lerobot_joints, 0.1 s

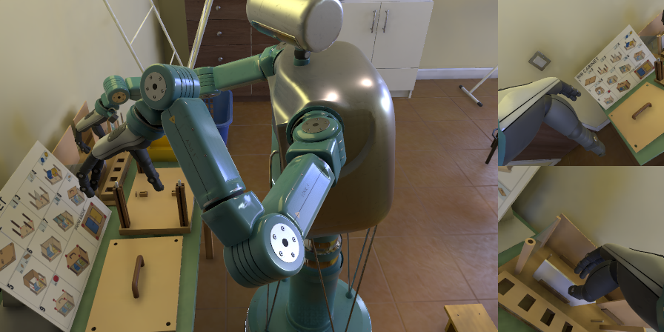R joints 74 22 -52 60 38 -66 28, 712 -218 868, 0 0 -100, 100 0 0, 26, tips 15 26 125, 24 67 125, 6 67 126. L joints 86 68 -31 119 80 -107 41, 449 347 1139, 0 0 -100, -100 0 0, 96, tips 15 12 123, 21 -106 124, 4 -106 125. Torso joints 250. Base. Camera 246 951 1597, -2 -82 -57, -100 3 -1
{"right_j1.pos": 73.8, "right_j2.pos": 22.5, "right_j3.pos": -52.0, "right_j4.pos": 59.8, "right_j5.pos": 38.3, "right_j6.pos": -65.8, "right_j7.pos": 28.5, "right_grip.pos": 27, "right_thumb_x.pos": 15.2, "right_thumb_y.pos": 26.3, "right_thumb_z.pos": 124.7, "right_index_x.pos": 23.6, "right_index_y.pos": 67.3, "right_index_z.pos": 125.3, "right_middle_x.pos": 6.3, "right_middle_y.pos": 67.2, "right_middle_z.pos": 125.5, "left_j1.pos": 86.2, "left_j2.pos": 68.1, "left_j3.pos": -31.3, "left_j4.pos": 119.2, "left_j5.pos": 79.6, "left_j6.pos": -106.5, "left_j7.pos": 40.5, "left_grip.pos": 100, "left_thumb_x.pos": 15.1, "left_thumb_y.pos": 12.0, "left_thumb_z.pos": 123.1, "left_index_x.pos": 21.2, "left_index_y.pos": -105.7, "left_index_z.pos": 124.2, "left_middle_x.pos": 4.1, "left_middle_y.pos": -106.2, "left_middle_z.pos": 125.3, "t1.pos": 249.8, "forward.pos": 0.0, "left.pos": 0.0, "turn_left.pos": 0.0}

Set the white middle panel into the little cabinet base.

{"right_j1.pos": 72.9, "right_j2.pos": 22.1, "right_j3.pos": -52.1, "right_j4.pos": 59.0, "right_j5.pos": 37.7, "right_j6.pos": -64.4, "right_j7.pos": 28.5, "right_grip.pos": 27, "right_thumb_x.pos": 15.3, "right_thumb_y.pos": 26.6, "right_thumb_z.pos": 124.7, "right_index_x.pos": 23.6, "right_index_y.pos": 67.2, "right_index_z.pos": 125.0, "right_middle_x.pos": 7.1, "right_middle_y.pos": 67.7, "right_middle_z.pos": 125.2, "left_j1.pos": 86.2, "left_j2.pos": 68.0, "left_j3.pos": -31.3, "left_j4.pos": 119.2, "left_j5.pos": 79.6, "left_j6.pos": -106.5, "left_j7.pos": 40.5, "left_grip.pos": 100, "left_thumb_x.pos": 15.1, "left_thumb_y.pos": 12.0, "left_thumb_z.pos": 123.1, "left_index_x.pos": 21.2, "left_index_y.pos": -105.7, "left_index_z.pos": 124.2, "left_middle_x.pos": 4.1, "left_middle_y.pos": -106.2, "left_middle_z.pos": 125.3, "t1.pos": 249.8, "forward.pos": 0.0, "left.pos": -0.2, "turn_left.pos": 0.0}
